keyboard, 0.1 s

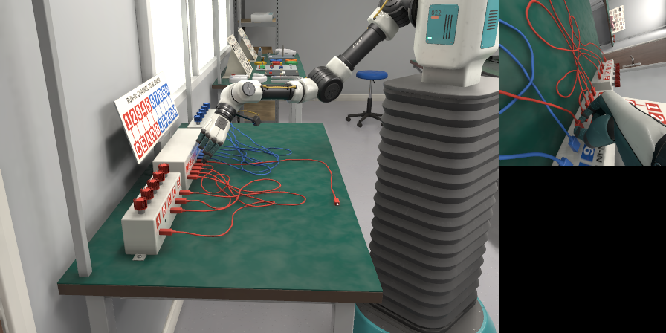R -145 459 1304, -55 84 -1, 2 0 -100, 1, tips 17 37 124, 15 61 126, 7 45 62, -11 43 56, -22 42 51. Base. Camera 507, 0 35 94, 100 1 0

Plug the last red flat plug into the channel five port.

> x1
